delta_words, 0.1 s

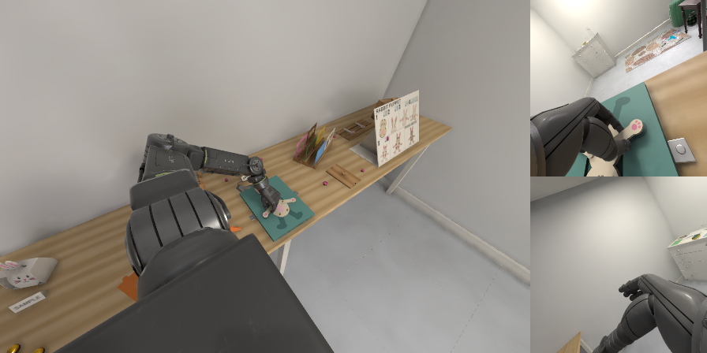R 561 122 -40, 27 21 94, 96 -5 -27, 81, tips 13 -10 103, 18 89 104, 3 90 105, -11 90 102, -24 88 86. L 16 638 424, -3 100 -4, -83 0 56, 4, tips 14 -27 104, 14 -51 105, 6 -38 53, -8 -36 47, -18 -35 43. Base. Head 56 46. Camera 669, 0 72 69, 100 0 0

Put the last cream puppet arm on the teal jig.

R right 0 L left 1 down 1 away 1 close 4t502484495i502516494m500500500r500501500l501501501 E499500
